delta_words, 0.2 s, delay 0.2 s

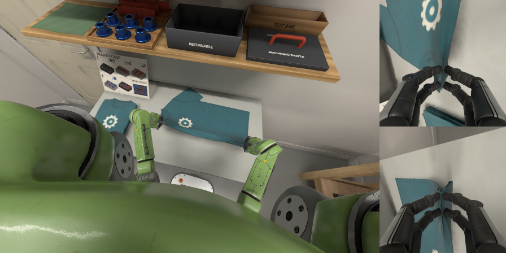R 367 757 250, 11 91 40, -25 41 -88, 1, tips 18 -10 145, 18 7 143, -18 8 144, -18 -9 145. L -209 756 411, 12 91 40, -24 42 -87, 2, tips 18 9 144, 18 -9 144, -18 -11 145, -18 8 144. Base. Camera 868, 0 90 44, 100 0 0

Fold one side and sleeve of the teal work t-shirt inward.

R right 1 up 2 away 3 tipaway 0 close 1t500525485i500467478m500466477r500535476 L up 1 away 3 tipaway 0 close 2t500476486i500535477m500536476r500467478
